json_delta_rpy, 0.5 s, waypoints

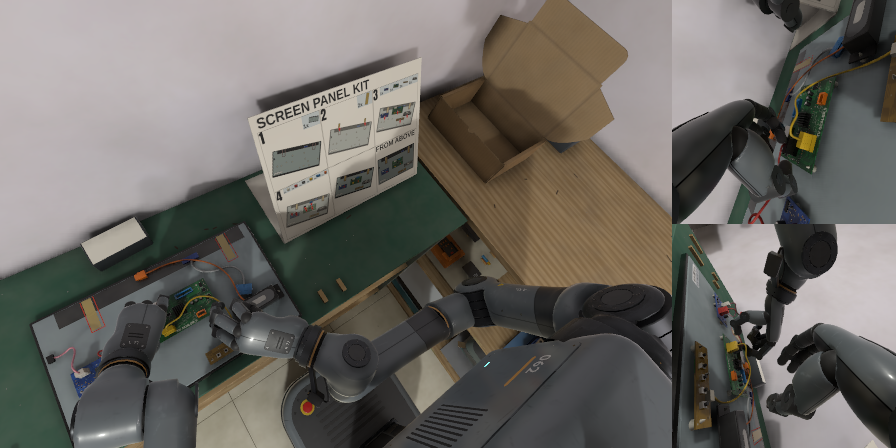R 408 189 111, 76 13 -63, 34 75 57, 42, tips 16 18 124, 26 76 124, 6 76 125, -13 41 66. L 484 329 44, 29 19 -94, -79 60 -12, 11, tips 17 -26 108, 26 -65 108, 6 -43 75, -13 -40 67. Base. Camera 280 196 733, 27 -38 -89, -54 -82 18

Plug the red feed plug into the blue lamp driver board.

{"right": {"position": {"x": 0.3, "y": 0.1, "z": -0.4}, "grip": 0.43, "index": {"index_x": -0.1, "index_y": -0.5, "index_z": 0.8}, "middle": {"middle_x": 0.0, "middle_y": -0.4, "middle_z": -0.1}, "ring": {"ring_x": -0.2, "ring_y": 0.1, "ring_z": -0.5}}, "left": {"position": {"x": -0.7, "y": 0.2, "z": -11.0}, "rotation": {"roll": -0.2, "pitch": 0.3, "yaw": 0.0}, "grip": 0.14, "thumb": {"thumb_x": 0.1, "thumb_y": 0.1, "thumb_z": 0.0}, "index": {"index_x": -0.1, "index_y": -3.0, "index_z": 3.4}, "middle": {"middle_x": 0.0, "middle_y": -0.1, "middle_z": -0.3}, "ring": {"ring_x": -0.2, "ring_y": -0.1, "ring_z": -0.2}}}
